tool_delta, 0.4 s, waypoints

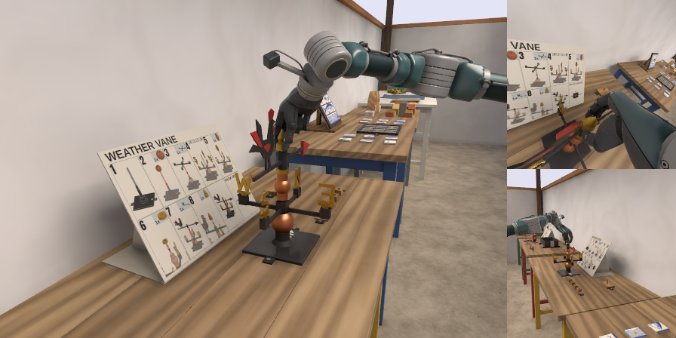R 64 173 796, -22 98 -3, -17 -1 98, 20, tips 14 29 124, 24 64 125, 7 64 125, -10 41 57, -21 41 52. Base. Camera 429, -1 28 96, 100 2 0

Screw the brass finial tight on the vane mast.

R501500498503500483502t500499500i500501500m500501500r500499500l500500500 B500500500
